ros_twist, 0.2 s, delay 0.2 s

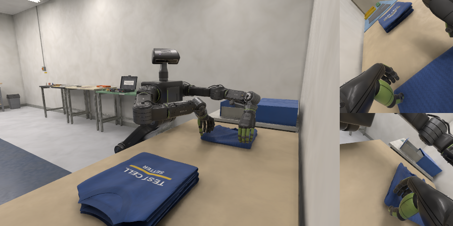R 367 -90 856, -2 13 -99, 0 99 13, 36, tips 15 21 124, 21 72 125, 4 72 125, -12 72 122, -27 75 109. L 588 -79 855, 0 13 -99, -1 99 13, 36, tips 15 -21 124, 21 -73 125, 4 -72 125, -13 -73 122, -28 -75 110. Base. Camera 797 -1117 1202, -53 82 -21, 84 54 0

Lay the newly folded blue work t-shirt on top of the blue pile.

right_twist: {linear: {x: 0.004, y: -0.003, z: -0.035}, angular: {x: 0.00, y: 0.00, z: 0.00}}
right_gripper: {position: 0.037}
right_thumb: {thumb_x: 0.000, thumb_y: 0.000, thumb_z: 0.000}
right_index: {index_x: 0.000, index_y: 0.000, index_z: 0.000}
right_middle: {middle_x: 0.000, middle_y: 0.000, middle_z: 0.000}
right_ring: {ring_x: 0.000, ring_y: 0.000, ring_z: 0.000}
right_little: {little_x: 0.000, little_y: 0.000, little_z: 0.000}
left_twist: {linear: {x: 0.014, y: 0.016, z: -0.036}, angular: {x: 0.00, y: 0.00, z: 0.00}}
left_gripper: {position: 0.036}
left_thumb: {thumb_x: 0.000, thumb_y: 0.000, thumb_z: 0.000}
left_index: {index_x: 0.000, index_y: 0.000, index_z: 0.000}
left_middle: {middle_x: 0.000, middle_y: 0.000, middle_z: 0.000}
left_ring: {ring_x: 0.000, ring_y: 0.000, ring_z: 0.000}
left_little: {little_x: 0.000, little_y: 0.000, little_z: 0.000}
cmd_vel: {linear: {x: 0.000, y: 0.000}, angular: {z: 0.00}}
